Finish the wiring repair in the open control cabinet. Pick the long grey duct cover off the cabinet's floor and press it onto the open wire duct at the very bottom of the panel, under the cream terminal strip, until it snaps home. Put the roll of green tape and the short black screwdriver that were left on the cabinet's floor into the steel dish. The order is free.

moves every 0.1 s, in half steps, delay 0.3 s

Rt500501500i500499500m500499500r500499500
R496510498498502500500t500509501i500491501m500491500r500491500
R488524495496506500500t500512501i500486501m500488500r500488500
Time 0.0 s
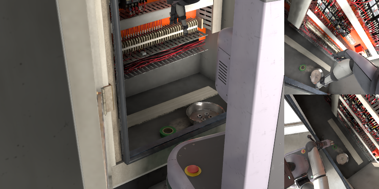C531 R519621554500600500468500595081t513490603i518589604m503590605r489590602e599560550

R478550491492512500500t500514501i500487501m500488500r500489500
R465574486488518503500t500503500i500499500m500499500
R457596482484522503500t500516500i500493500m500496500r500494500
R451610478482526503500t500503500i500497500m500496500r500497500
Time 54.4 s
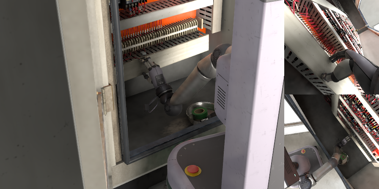C531 R491688618450500587496400498047t513511605i520570605m505571605r492534556e559655566

R534486448481502489500t500505501i500501500m499497500
R539484438477502485500t500508501i500498500
R537484440477500487500e529432525
R528488451481500489500e523456517
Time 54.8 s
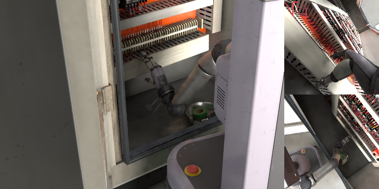C531 R493688615451504587494400502080t513491604i520583605m506585605r492534556e560651568

R517492471i500499500m500499500
hold
R502498496498500500500
hold
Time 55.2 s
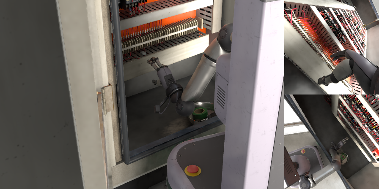C531 R499686605452519586487402514071t513498604i520581605m505581605r492534556e564640572

hold
hold
hold
hold
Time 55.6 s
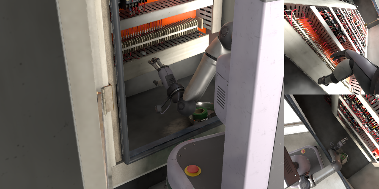C531 R500686605452520586486402516070t513498604i520580605m505581605r492534556e565638572

hold
hold
hold
hold
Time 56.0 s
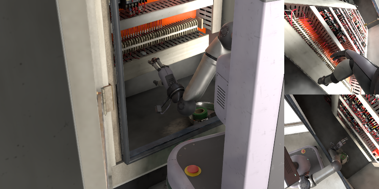C531 R500686605452520586487402516070t513498604i520580605m505581605r492534556e565638572

hold
hold
hold
hold
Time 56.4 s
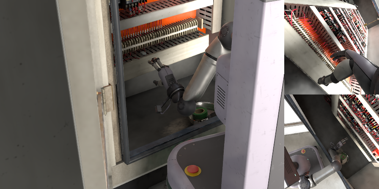C531 R500686605452520586487402516070t513498604i520580605m505581605r492534556e565638572

done
